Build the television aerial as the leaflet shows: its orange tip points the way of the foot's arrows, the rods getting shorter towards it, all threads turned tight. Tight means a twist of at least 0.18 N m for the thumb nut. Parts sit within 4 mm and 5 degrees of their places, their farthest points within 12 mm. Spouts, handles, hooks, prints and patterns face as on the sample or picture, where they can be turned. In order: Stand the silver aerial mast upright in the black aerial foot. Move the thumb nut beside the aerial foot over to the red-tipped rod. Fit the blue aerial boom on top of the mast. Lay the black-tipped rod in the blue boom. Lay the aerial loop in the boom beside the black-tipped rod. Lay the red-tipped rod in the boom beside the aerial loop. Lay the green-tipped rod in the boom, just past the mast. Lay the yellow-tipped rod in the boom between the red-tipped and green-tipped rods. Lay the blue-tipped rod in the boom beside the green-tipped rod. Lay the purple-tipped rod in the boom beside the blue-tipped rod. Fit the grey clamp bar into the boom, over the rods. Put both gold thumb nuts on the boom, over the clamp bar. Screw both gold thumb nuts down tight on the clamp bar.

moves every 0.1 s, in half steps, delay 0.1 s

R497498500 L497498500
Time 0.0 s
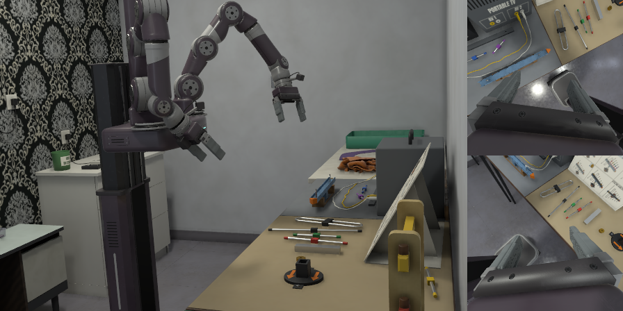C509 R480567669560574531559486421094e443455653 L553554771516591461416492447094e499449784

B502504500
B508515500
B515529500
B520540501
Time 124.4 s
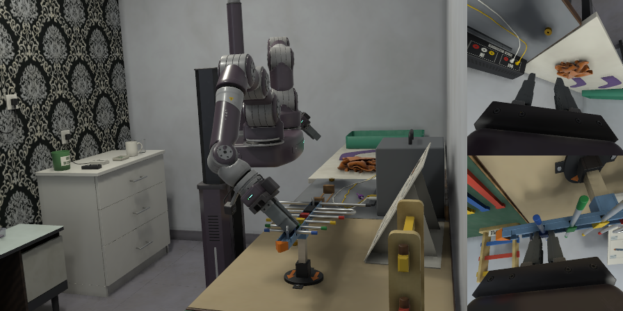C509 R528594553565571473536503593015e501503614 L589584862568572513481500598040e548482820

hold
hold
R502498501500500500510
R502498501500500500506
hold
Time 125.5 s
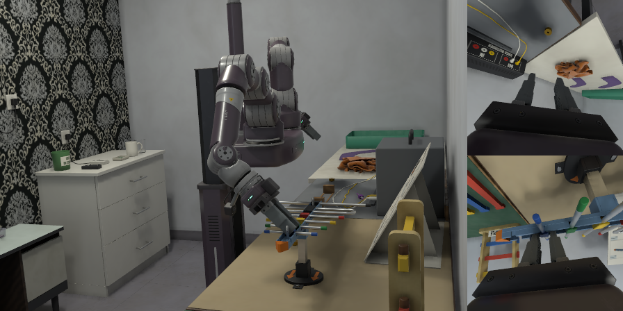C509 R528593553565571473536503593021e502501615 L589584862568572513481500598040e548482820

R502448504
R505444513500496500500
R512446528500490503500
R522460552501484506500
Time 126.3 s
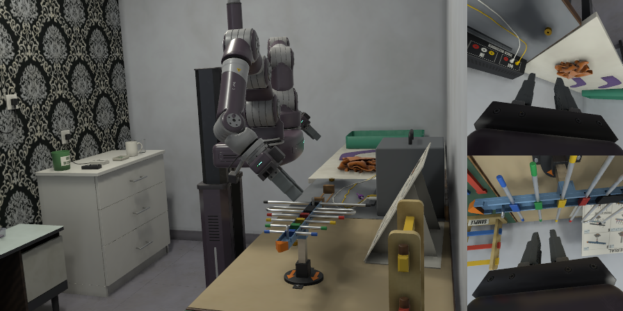C509 R536578572565575486516504599021e508482626 L589584862568572513481500598040e548482820

R548502619501462508500
R548500619503460507500
R547502618502460504504
R547506618502460501500
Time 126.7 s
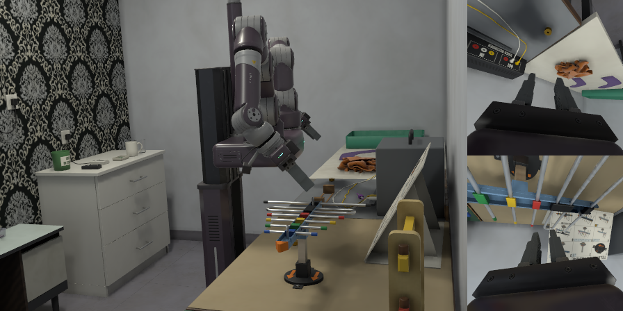C509 R546578598562579504489504599021e515474634 L589584862568572513481500598040e548482820

R547512618502458501500
R547518618499458502500
R546522615497460500500
R544524614498460499500
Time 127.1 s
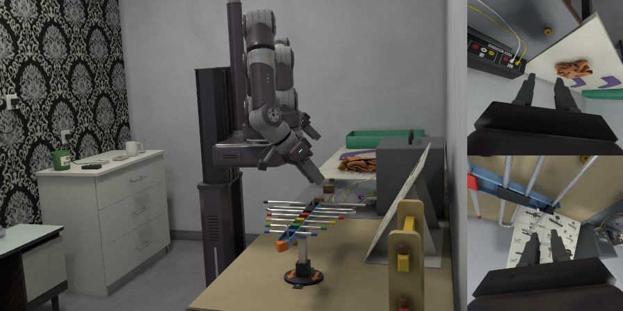C509 R555581623557580521460504592025e522472639 L589584862568572513481500598040e548482820

R544524614498460499500
R544526614497460498500
R544526614497458498500
R543526613497458498500
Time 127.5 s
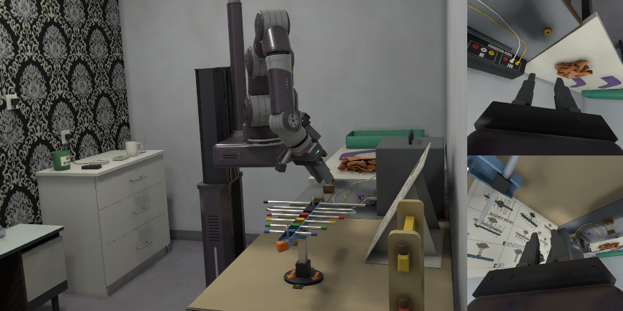C509 R564587648549580535435507576025e533473642 L589584862568572513481500598040e548482820

R543524613495460497500
R543524613493462495500
R541524612496460495500
R541526612496460495500
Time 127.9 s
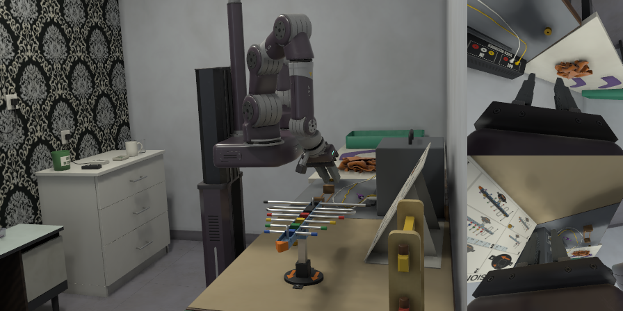C509 R573592672538581544416511553025e549477652 L589584862568572513481500598040e548482820

R541526612495460497500
R539524611495460497500
R539524611496462495500
R541526609497462493500
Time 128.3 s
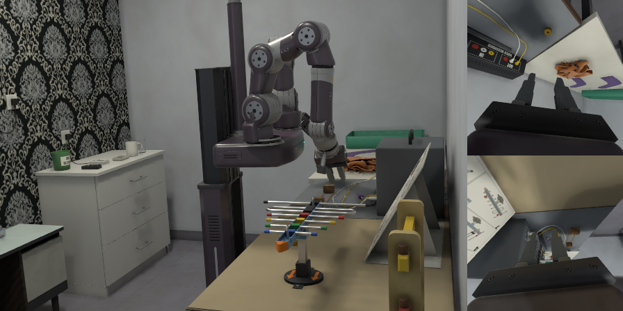C509 R582598696526582551404514526025e563482670 L589584862568572513481500598040e548482820

R541526609499464494500
R541524609498468496500
R541524609500476497500
R543524609501484498500
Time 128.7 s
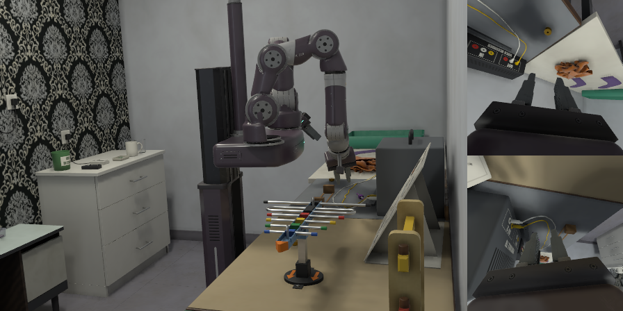C509 R590604720515583554401517501025e572488689 L589584862568572513481500598040e548482820

R543524609501492498500
R545524607
R545524607
R545524607
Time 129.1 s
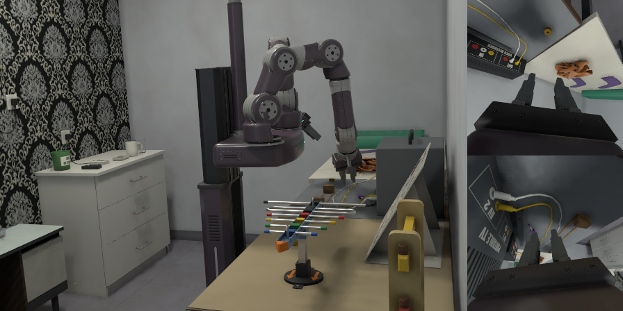C509 R600609744512583555402517496025e576496707 L589584862568572513481500598040e548482820

R545524607
R542526603
R538526592
R530526572500498500500
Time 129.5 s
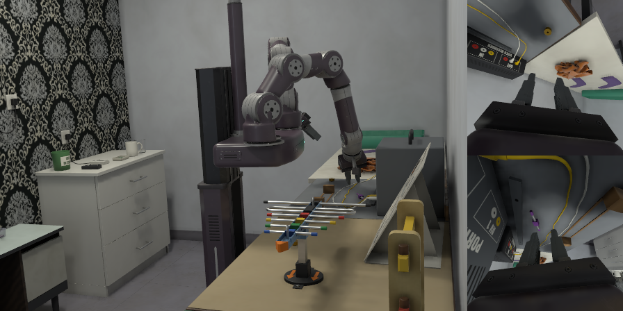C509 R609615766512583555402517496025e579505721 L589584862568572513481500598040e548482820

R522524549
R512516528
R505510511
R502504501
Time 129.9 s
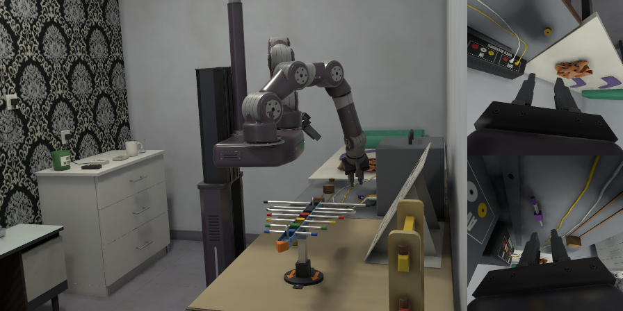C509 R613619776512583555402517495025e580510725 L589584862568572513481500598040e548482820

hold
hold
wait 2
R498500499
R497500498
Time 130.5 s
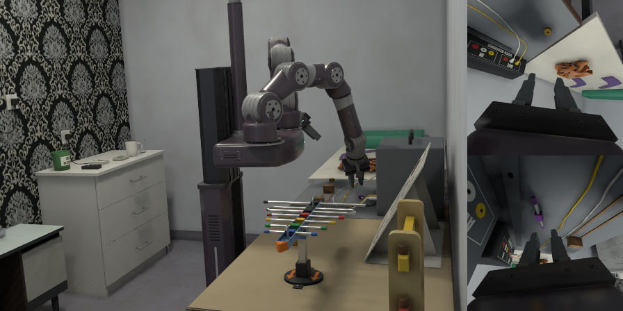C509 R613620776512583555402517495025e580511725 L589584862568572513481500598040e548482820

hold
R498498496
hold
hold
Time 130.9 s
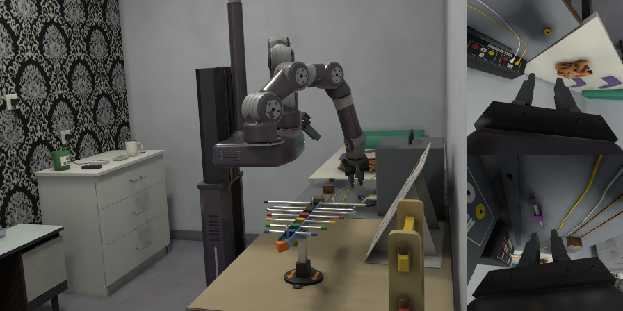C509 R613620776512583555402517495025e580511725 L589584862568572513481500598040e548482820

R503506500
R508516499500502500500
R513530499498502499500
R516538501
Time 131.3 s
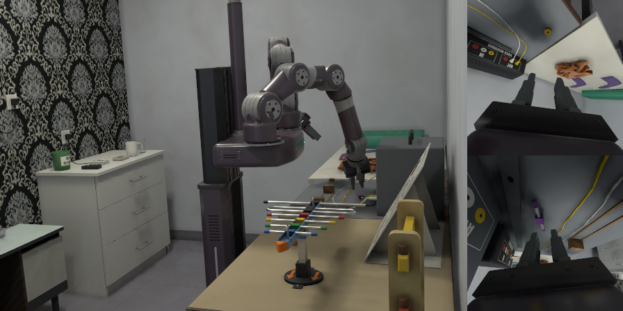C509 R614624776512583554402517496025e581514725 L589584862568572513481500598040e548482820

R512538504
R508530506
R505520503
R500510500
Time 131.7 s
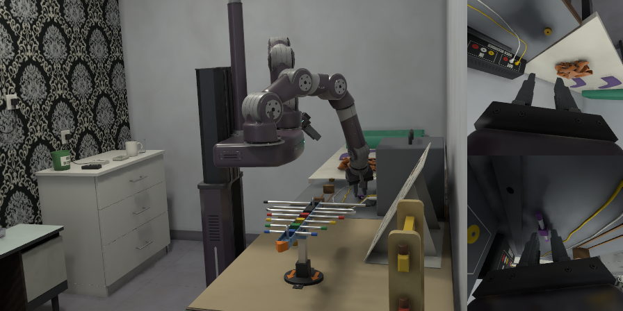C509 R617631777512583554402517496025e583522727 L589584862568572513481500598040e548482820

R498502499
hold
hold
R498498499500500500475
hold
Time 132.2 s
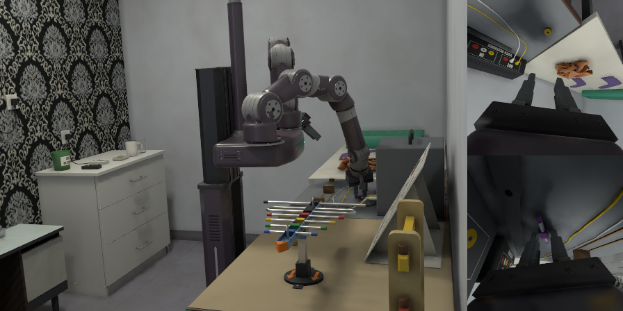C509 R617631777513583554402518496024e583522727 L589584862568572513481500598040e548482820

hold
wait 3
R500488497 L501504498498496503500
R498474496 L506512499494492505500
R494458488500502500500 L510522500488488511500
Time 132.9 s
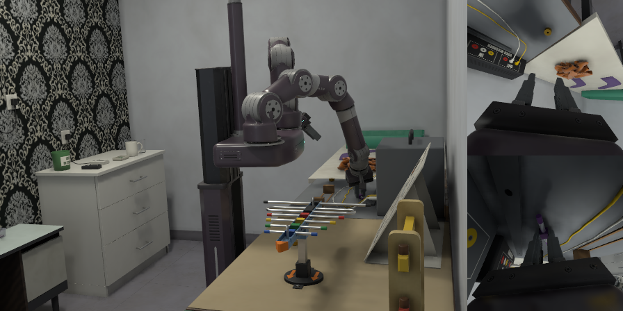C509 R617630777513583554402518496015e582520726 L590585862567573514479501598040e549482820

R488450475502506501500 L512532501481482516500
R477448445500514503500 L514538500479478519500
R465454417502520504500 L517542500479474522500
R457462394502524504500e472444439 L516544499478472524500
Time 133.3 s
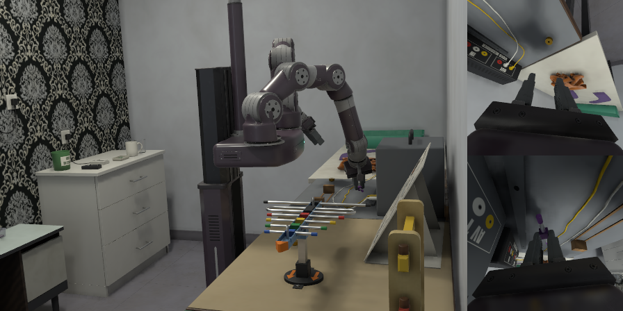C509 R613619769516583553402517504015e579507720 L593593863556582511465511593040e556484824

R453468382503526507500e468452431 L517544497481472523500
R450470377503528507500e470454428 L518542498483470525500e528508515
R448472376501530506500 L517542500483470525500
R448472376501530506500 L516544499484468526500
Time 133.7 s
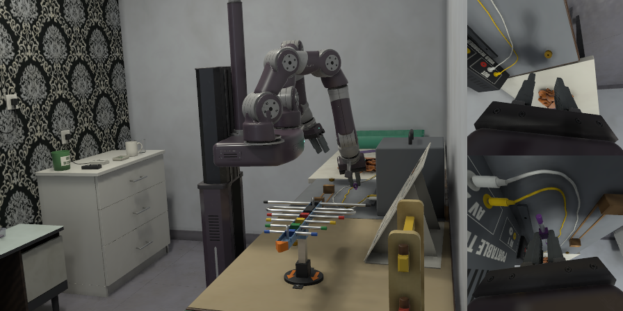C509 R604612743524582552404513523015e573497704 L597602863538592508443516581040e566488829

R450472377503528507500 L516544499486468524500
R451472375503530507500 L517544497487468525500
R451470375503530507500 L517542497489468526500
R448470376503530507500 L516540499491468523500
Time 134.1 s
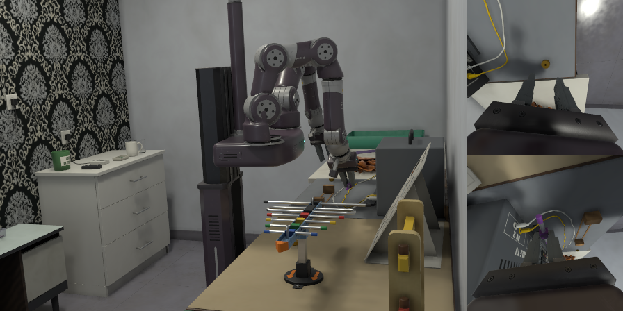C509 R593606717531582547411508544015e567489685 L601613863518598504424511564040e578493835

R449472374503530507500 L513540499494468523500
R449472374503530507500 L509536501496474519500
R448472376503530507500 L504530501497482515500
R448472376501532506500 L503520500497490508500
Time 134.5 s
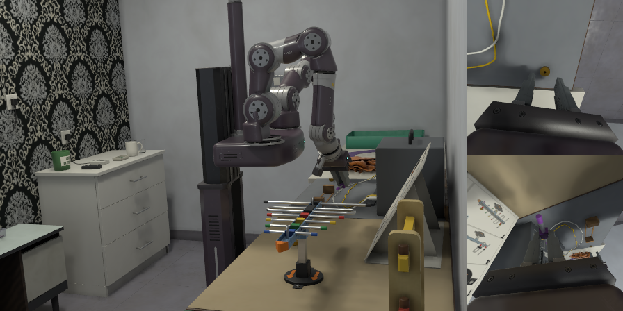C509 R583599690537583542422503563015e557482663 L604621863502600501412502547040e586502837

R449472374501532506500 L501512498
R448472373503530507500 L498504499501498498500
R446472374503530507500
R445472373500530507500
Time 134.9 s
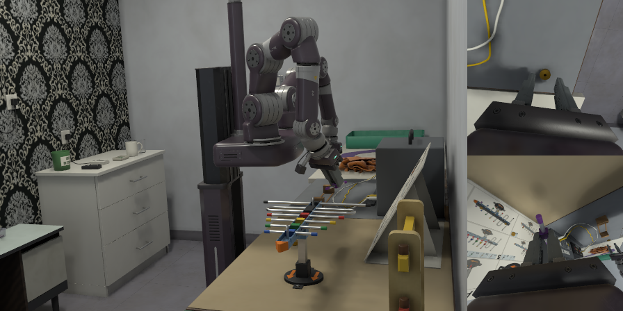C509 R573593664543583535438499579015e542475646 L604624863500600500410500544040e587504837

R446472372500530507500
R448472373501532506500
R448474373501532506500
R446474372498532506500
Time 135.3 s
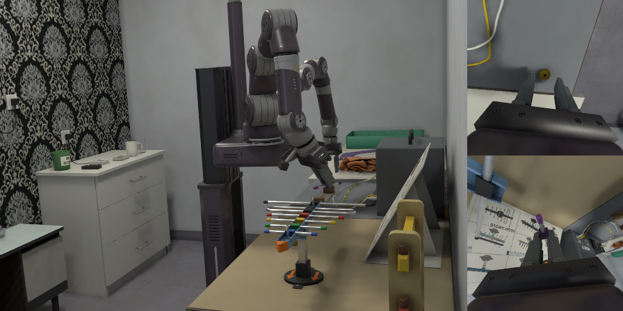C509 R562587637547585525458497591015e529471639 L604624863500600500410500544040e587504837

R446476372498530506500
R446480372499530504500
R444486370498532503500
R445494369496532502500
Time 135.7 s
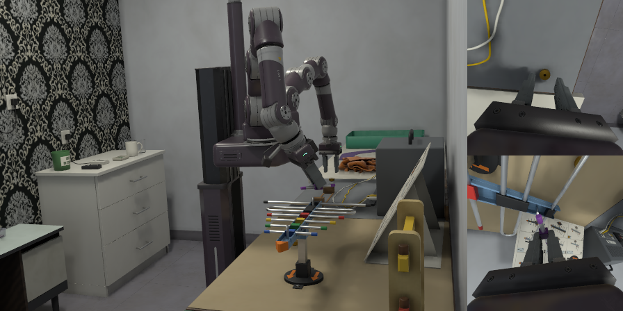C509 R551582609549586514480496598015e520472634 L604624863500600500410500544040e587504837

R445498369496532502500
R444500368496532502500
R444500368496532499500
R445500369494532498500
